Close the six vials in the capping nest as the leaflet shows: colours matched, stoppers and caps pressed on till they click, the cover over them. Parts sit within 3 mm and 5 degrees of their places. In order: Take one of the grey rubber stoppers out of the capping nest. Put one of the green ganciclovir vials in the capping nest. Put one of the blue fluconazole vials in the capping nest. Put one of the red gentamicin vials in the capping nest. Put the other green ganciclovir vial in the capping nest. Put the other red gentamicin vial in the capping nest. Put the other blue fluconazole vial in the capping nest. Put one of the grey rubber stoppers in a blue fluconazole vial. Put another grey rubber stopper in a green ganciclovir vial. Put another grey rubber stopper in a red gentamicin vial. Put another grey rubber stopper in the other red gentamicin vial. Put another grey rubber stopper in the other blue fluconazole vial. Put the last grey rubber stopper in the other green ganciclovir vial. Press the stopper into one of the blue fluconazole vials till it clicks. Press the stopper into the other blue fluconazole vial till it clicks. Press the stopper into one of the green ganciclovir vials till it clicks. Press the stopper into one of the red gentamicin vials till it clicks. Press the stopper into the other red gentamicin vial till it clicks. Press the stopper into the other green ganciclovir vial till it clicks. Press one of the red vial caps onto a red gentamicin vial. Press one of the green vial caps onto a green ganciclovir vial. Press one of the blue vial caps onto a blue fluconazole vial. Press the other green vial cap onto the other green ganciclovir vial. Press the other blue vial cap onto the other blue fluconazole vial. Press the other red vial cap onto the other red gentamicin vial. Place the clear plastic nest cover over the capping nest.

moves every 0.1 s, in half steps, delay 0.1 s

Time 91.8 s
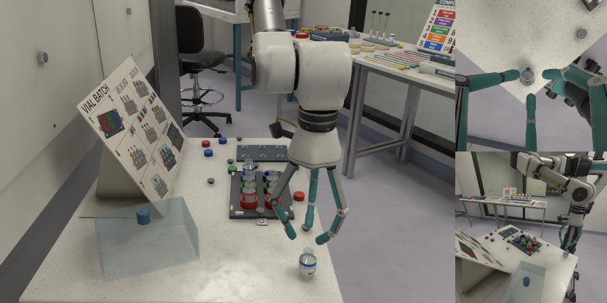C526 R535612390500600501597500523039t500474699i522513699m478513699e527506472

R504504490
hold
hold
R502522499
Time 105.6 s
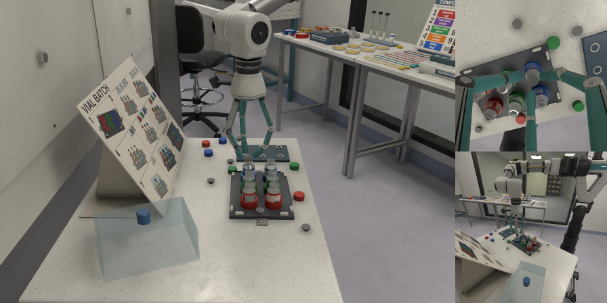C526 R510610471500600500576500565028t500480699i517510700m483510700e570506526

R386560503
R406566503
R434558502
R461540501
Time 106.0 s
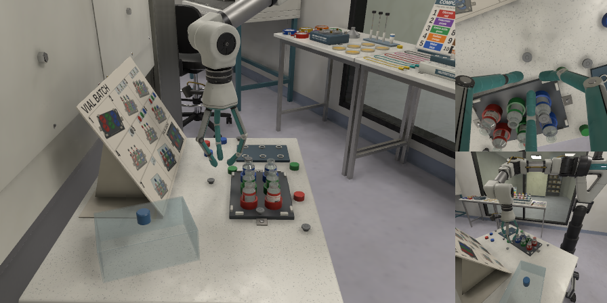C526 R493619472501600500576499565028t500480699i517510700m483510700e558507517

hold
hold
hold
hold
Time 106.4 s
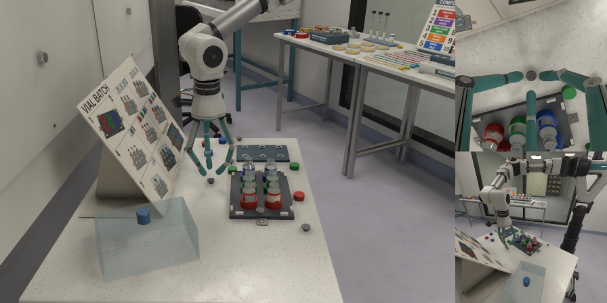C526 R489623472500600500576500565028t500480699i517510700m483510700e556508515

R504514498
R504528498
R504538498
R503534497
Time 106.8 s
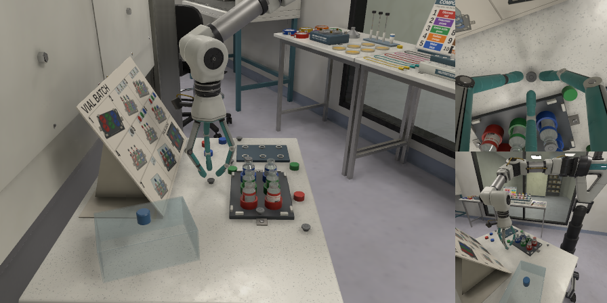C526 R489626472500600500576500565028t500480699i517510700m483510700e555510514

R504524498
hold
R502502499
hold
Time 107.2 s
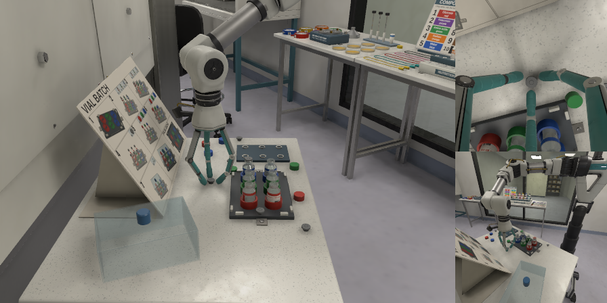C526 R489630472500600500576500565028t500480699i517510700m483510700e554511514

hold
Rt500502500i498498500m503498500
Rt500505500i496497500m505497500
Ri496497500
Rt500505500i495497500m505497500
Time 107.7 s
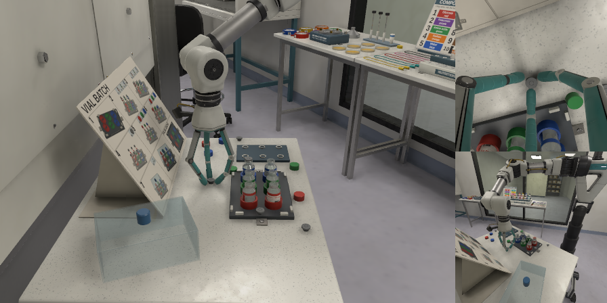C526 R489630472500600500576500565019t500484699i514508700m487508700e554511514

Rt500505500i495497500m505497500
Rt500501500i499500500m501499500
Rt500503498i494497497m506497497
Rt500503498
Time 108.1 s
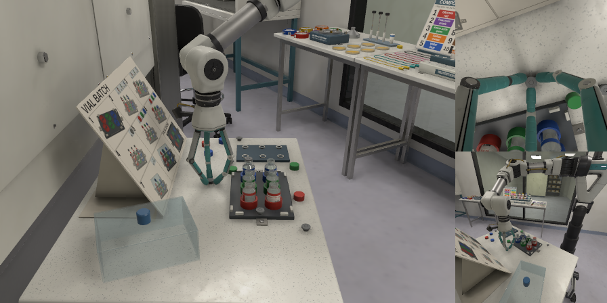C526 R489630472500600500576500565016t500485699i513508700m488507700e554511514

R506492498t500505498i493496497m507496497
R510470493t500505499i494496498
R521442487
R545418472
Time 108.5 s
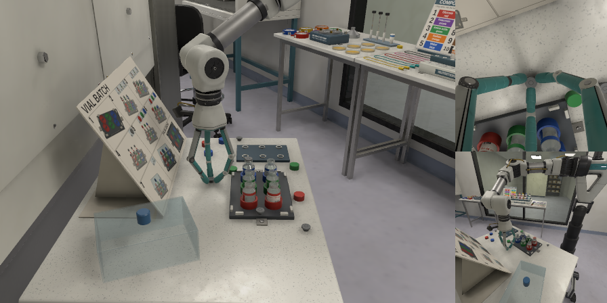C526 R490627471500600500576500565015t500486699i512507699m488506699e555510515

R572406454
R596412440e541472535
R608424432
R600448438
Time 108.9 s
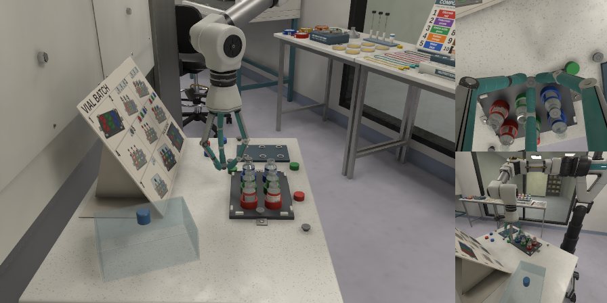C526 R500615465499600500576501565015t500486699i512507699m488506699e560506519

R583472450
R553488467
hold
hold
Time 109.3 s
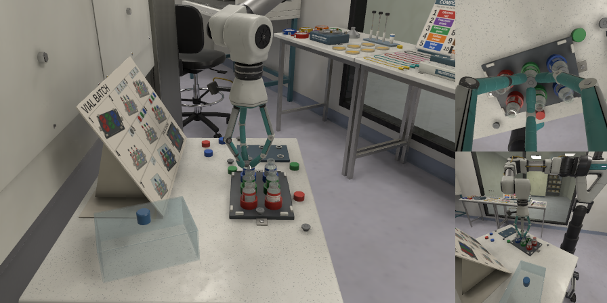C526 R512610458499600500576501565015t500486699i512507699m488506699e564505522

hold
hold
hold
R504504498
R504510498
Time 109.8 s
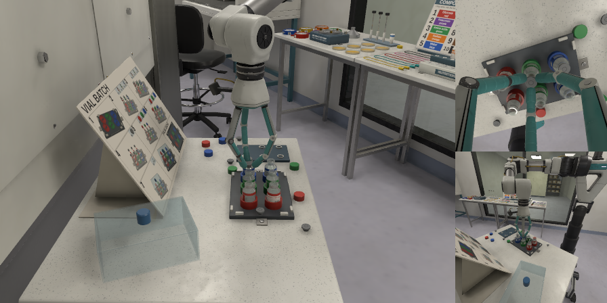C526 R512610457500600500576500565015t500486699i512507699m488506699e564505522

R504516498
R502514499
R502512499
R502510499
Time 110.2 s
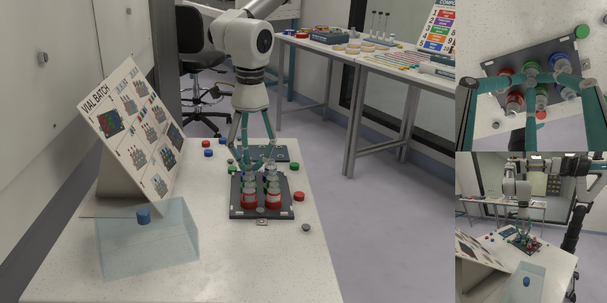C526 R512613457500600500576500565015t500486699i512507699m488506699e563505521

R504506498
hold
hold
hold
R504500498t500504499i496496499m505498499
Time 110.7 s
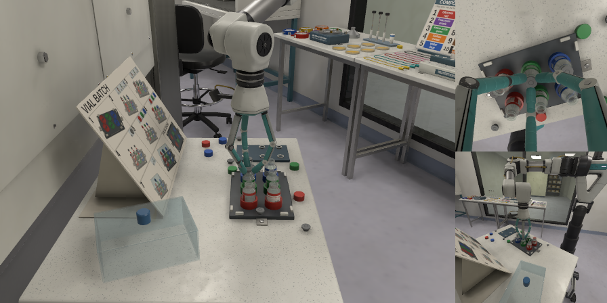C526 R512614457500600500576500565015t500486699i512507699m488506699e563506521

Rt500501500i499499500m502499500
R502500499t500499500i500501500m499500500
Rt500499500i501501500m499500500
Rt500498500i502501500m498501500
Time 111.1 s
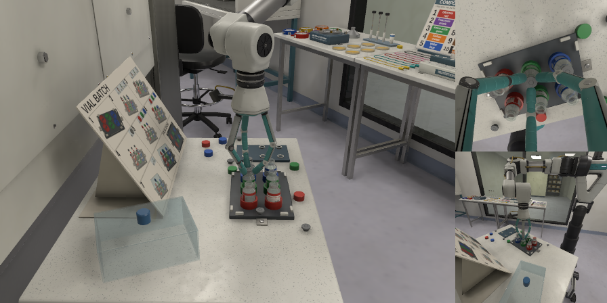C526 R512614457500600500576500565016t500485699i513507700m488507700e563506521

Rt500497500m498501500
Rt500496500i503502500m496502500
R503494497i503502500m496502500
R504472494500502500500t500498500
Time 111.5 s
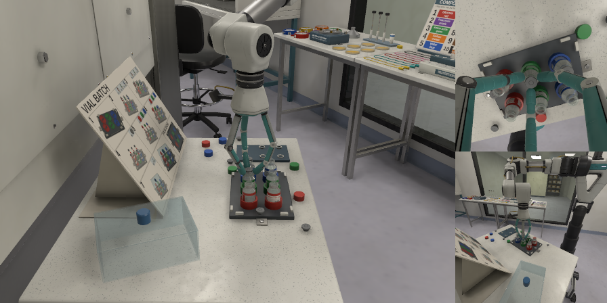C526 R512614457500600500576500565024t500481699i516509700m484509700e563506521

R506452484500506500500
R514456451500524500500
R523480412500540500500e455494467
R529516384500552500500e426500438
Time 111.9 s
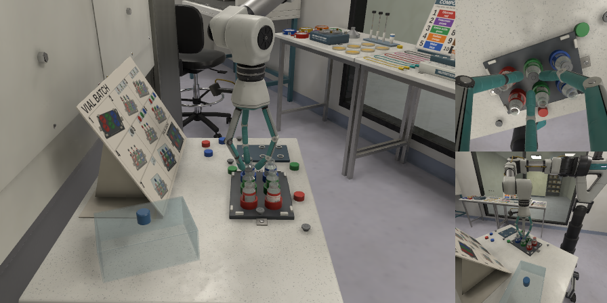C526 R513609454500600500580500560028t500480699i517510700m482510700e561505520

R529544379502554499500
R525560405500544500500
R519562438500530500500
R513546469m500501499
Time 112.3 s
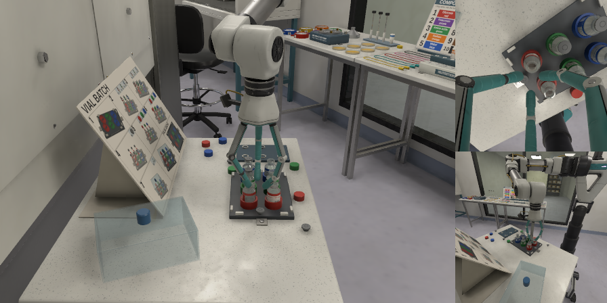C526 R516614438500600501592500539028t500480699i517510700m482510700e551505511

hold
hold
hold
hold
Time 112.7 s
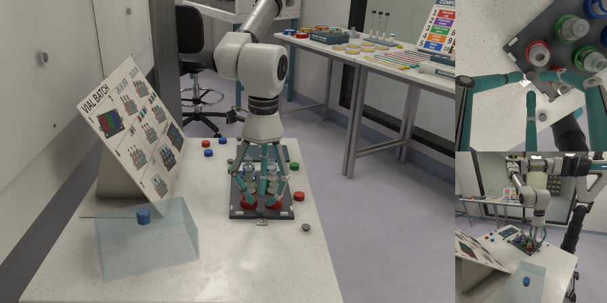C526 R518620434500600500595500532028t500480699i517510700m482510699e548508508

hold
R501514497
R501530497
R501538497
R504536498
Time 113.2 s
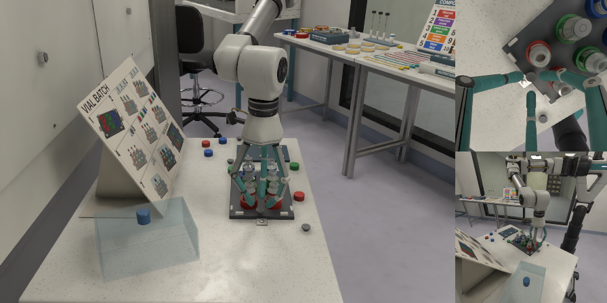C526 R517623434500600500595500532028t500480699i517510700m482510699e547509507

R504524498
hold
hold
hold
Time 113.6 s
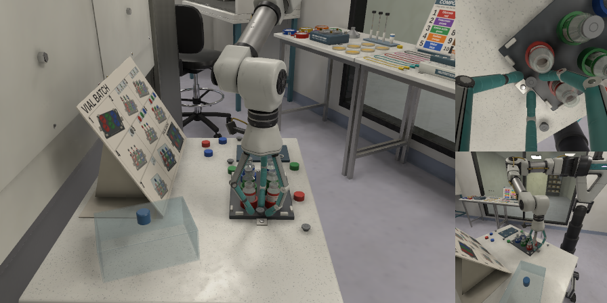C526 R518627434500600500595500533028t500480699i517510700m482510699e546510506

hold
Rt500502500i497498499m501499500
Rt500505500i495497499m503498500
Ri495497500
Rt500505500i496498500m503498500
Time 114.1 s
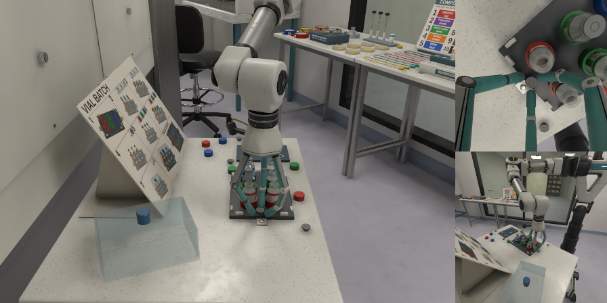C526 R518627434500600500595500533020t500484699i513508699m485509699e547510506

Rt500505500i497498500m503498500
Ri496497500m503498500
Rt500501500i499499500m501500500
Rt500504498i494497497m505497498
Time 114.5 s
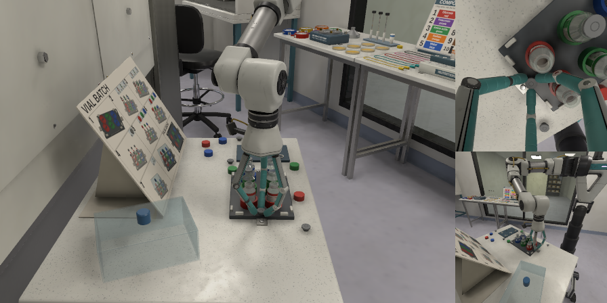C526 R518627434500600500595500533016t500487700i512507700m486508700e546510506

R502492499i495497497
R502468499t500505498i494496498m506496498
R501436502
R492402517e531462537
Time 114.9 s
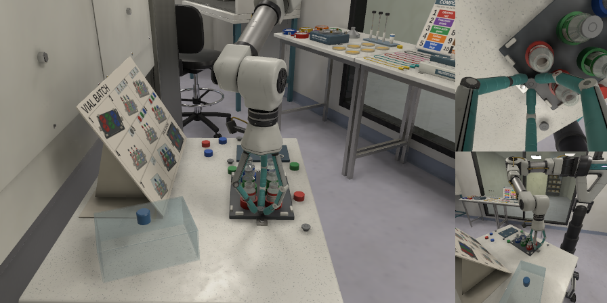C526 R518625434500600500595500533015t500487699i511507699m486508699e547510506

R479388533t500504499
R472414547
R470454552
R478486540
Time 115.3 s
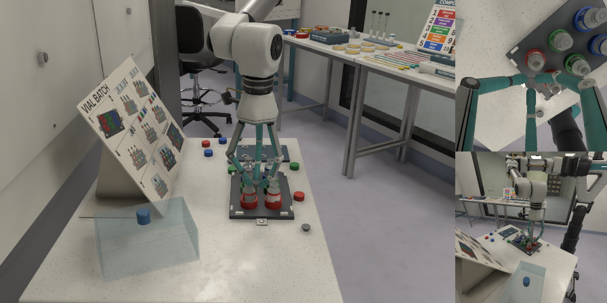C526 R514610439499600500595501533015t500487699i511507700m487508699e552505512

hold
hold
hold
hold
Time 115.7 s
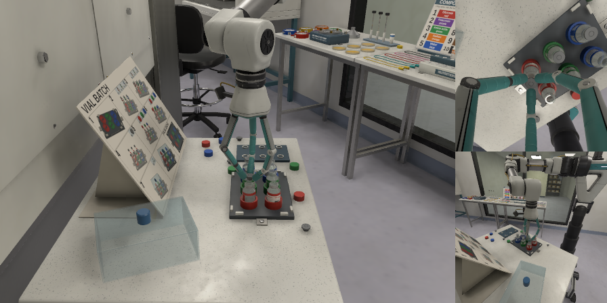C526 R512610443500600500595500533015t500487699i511507700m487508699e554504514

R500506500
R500512500
R500516500
R500514500
R502512499
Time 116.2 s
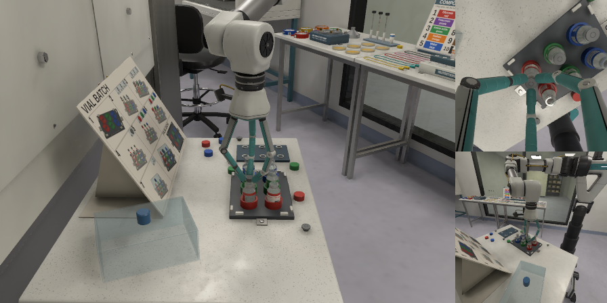C526 R511612444500600500595500533015t500487699i511507700m487508699e554505514

R502510499
hold
hold
hold
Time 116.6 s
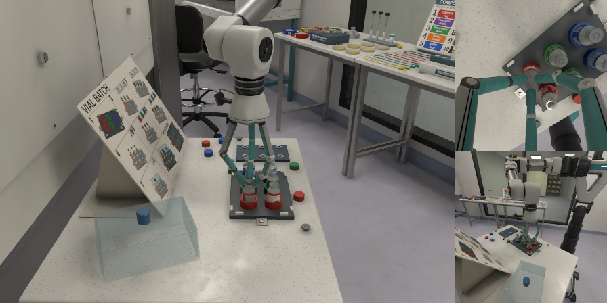C526 R511614444500600500595500533015t500487699i511507700m487508699e553506513

R504498498
hold
hold
R504500498t500502500i497498499m503498499
Rt500501500i499500500m500500501
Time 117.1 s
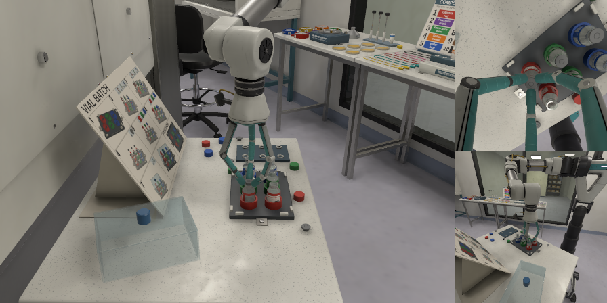C526 R511614444500600500595500533015t500487699i511507700m487508699e553506513

Rt500499500i501501500m499501500
R502500499t500498500i502501500m499501500
Rt500497500i502501500m498501500
Rt500497500i503501500m497501500
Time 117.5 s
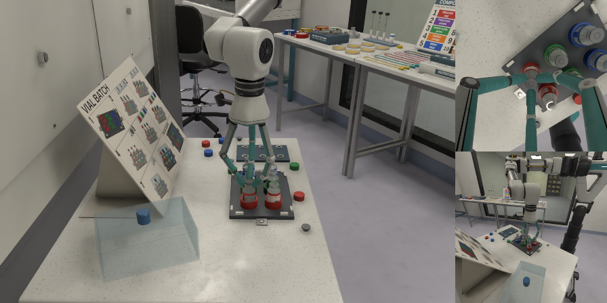C526 R511614444500600500595500533019t500485700i513508700m485509699e553506513

Rt500496500i505503500m497502500
R504492498t500496500i504502500m499501500
R507470495
R515446489
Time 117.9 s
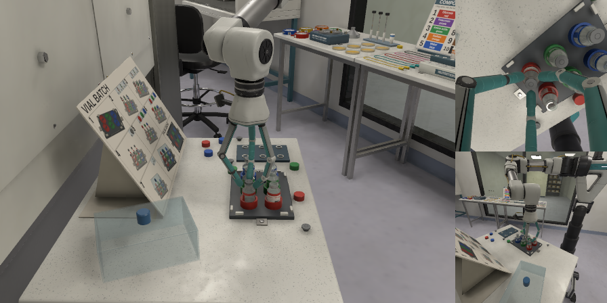C526 R511614444500600500595500533027t500481700i517510700m482510700e553506513

R543444469
R577462446e497488499
R603500426m499500500e482500484
R613532417e465506469
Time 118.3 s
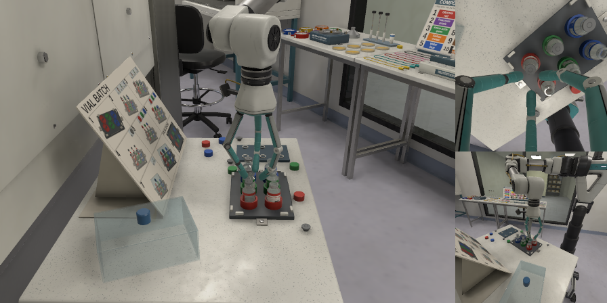C526 R516608440500600500595500532028t500480700i517510700m483510700e554504514

R615556417
R609568424499500498500
R589568438
R566560455
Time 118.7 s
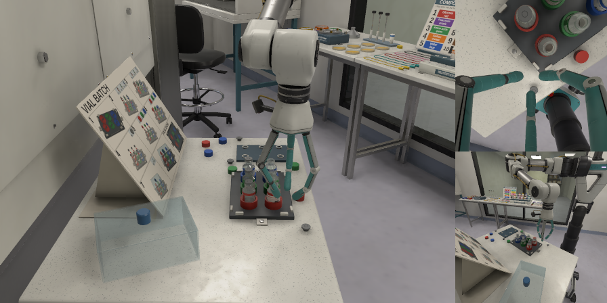C526 R535616427500600500595500533028t500480700i517510700m482510700e545507505

R539542475
hold
hold
hold
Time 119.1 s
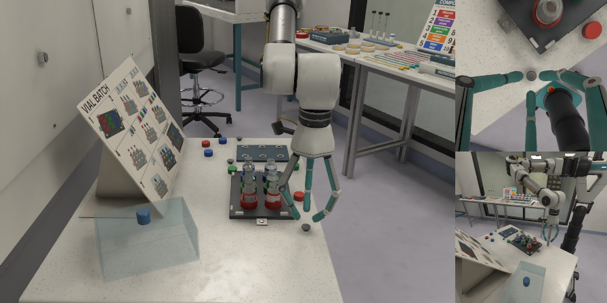C526 R541623422500600500595500532028t500480700i517510700m482510700e543510501

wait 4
R502500499
hold
hold
R502514499
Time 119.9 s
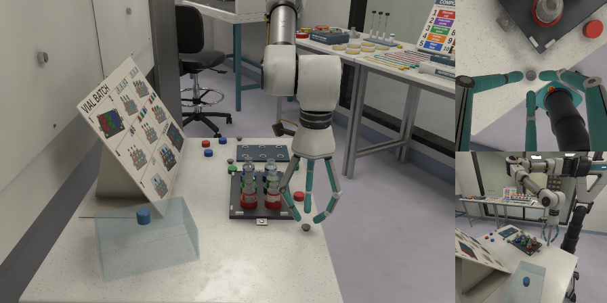C526 R541623423500600500595500532028t500480700i517510700m482510700e543510502

R502530499
R502538499
R502536499
R504524498
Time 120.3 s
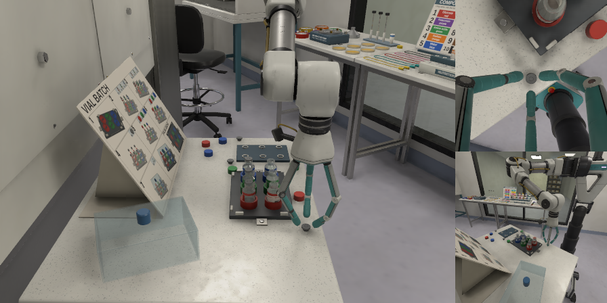C526 R541627423500600500595500533028t500480700i517510700m482510700e542513500

hold
hold
hold
hold
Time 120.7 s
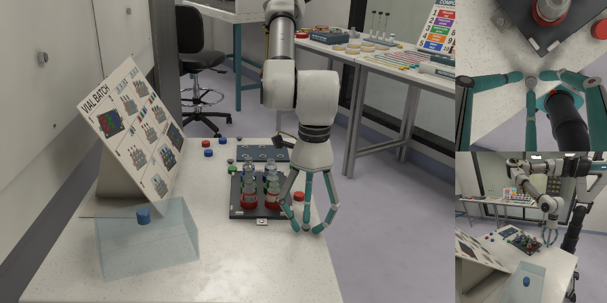C526 R541630423500600500595500533028t500480700i517510700m482510700e542514500

Rt500503500i497498500m503499500
Rt500505500i495497500m505498500
Rt500505500
Rt500505500i495497500m504497500
Rt500505500i495497500m504497500
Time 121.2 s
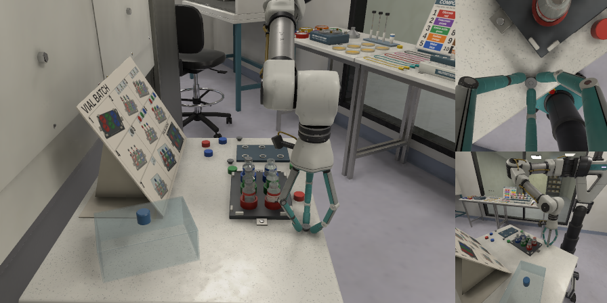C526 R541630423500600500595500533018t500485700i513507700m486508700e542514500

Rt500501500i499499500m501499500
Rt500504498i494497497m506497497
hold
R502494499t500506498i493496497m507496497
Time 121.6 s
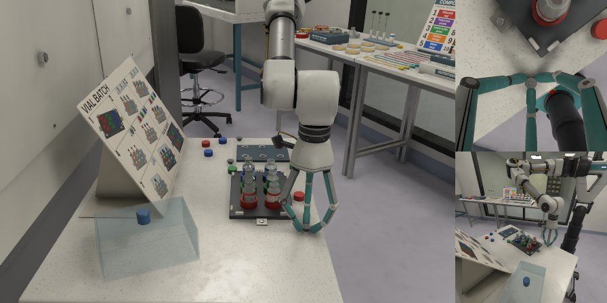C526 R541630423500600500595500533016t500486699i512507700m487508699e542514500

R499472503m506496498e510484513
R491444510e519466529
R476418532
R461406556
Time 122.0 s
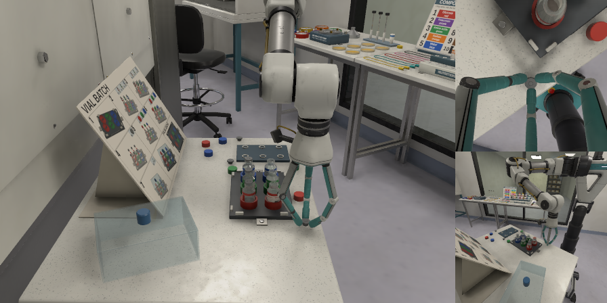C526 R539624424500600500595500532015t500487699i511507699m487508699e544510503

R445410580
R434424591
R437450587
R449474569
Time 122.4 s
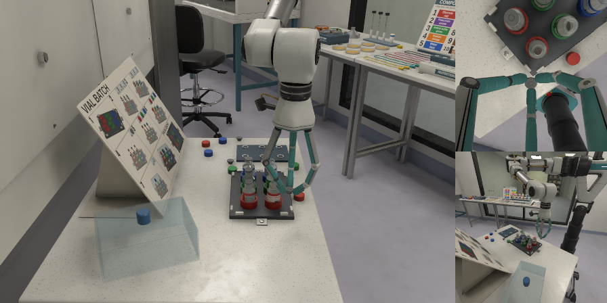C526 R531612435500600499595500532015t500487699i511507699m487508699e553505513

R469488544
R485496521
hold
hold
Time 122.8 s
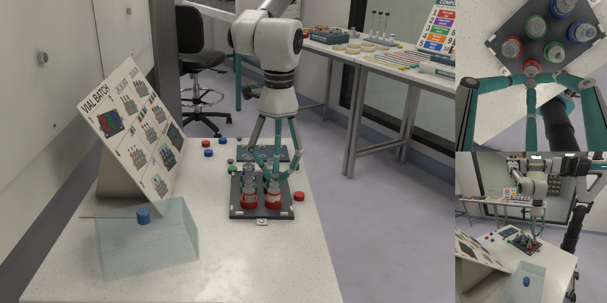C526 R526610443500600500595500532015t500487699i511507699m487508699e559505518

hold
R502504499501500502500
R502512499
R502516499
R502516499
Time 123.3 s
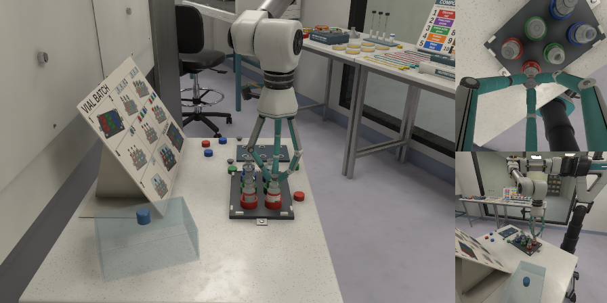C526 R526611443500600500595500533015t500487699i511507699m487508699e559505518

R502512499
R502510499
hold
hold
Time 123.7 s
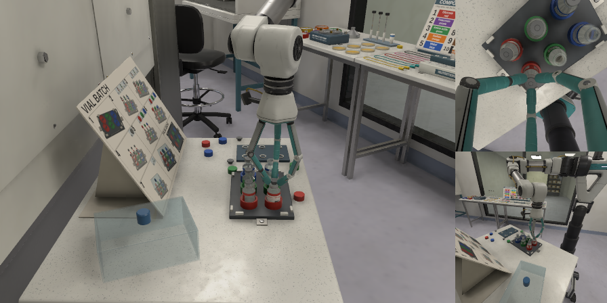C526 R526614443500600500595500533015t500487699i511507699m487508699e558506518

hold
Ri493497498
hold
hold
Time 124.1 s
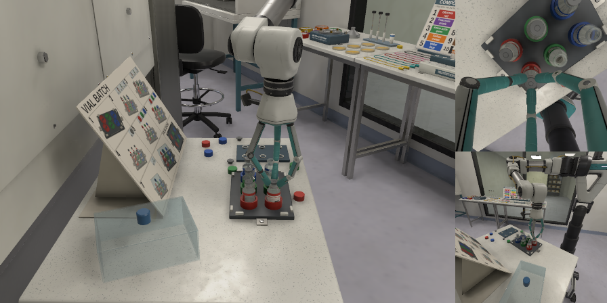C526 R526614443500600500595500533015t500487699i511507699m487508699e558506518

R502500499t500502499i497498499m503498499
Rt500499500i500499500m501500500
Ri501500500m499500500
Rt500499500i502501500m498501500
Rt500498500i502501500m498501500
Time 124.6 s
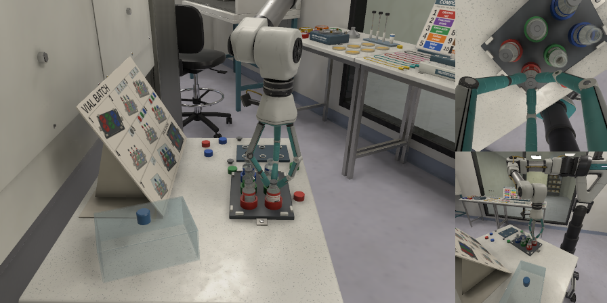C526 R525614443500600500595500532018t500485699i513507700m486509700e558506518

Rt500497500i502502500m498501500
Rt500496500i504502500m497502500
R504492498t500497500m498501500
R502462504t500498500i503501500
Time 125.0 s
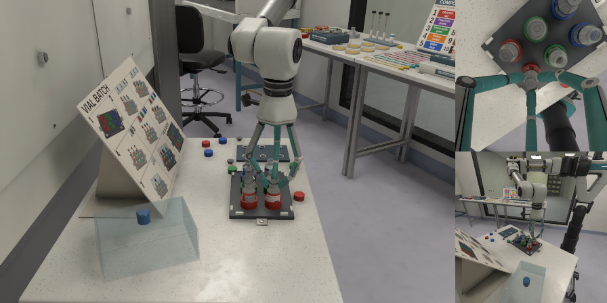C526 R525614443500600500595500532025t500481699i516509700m483510700e558506518

R495430515t500499500
R477426558
R458446600
R443486637
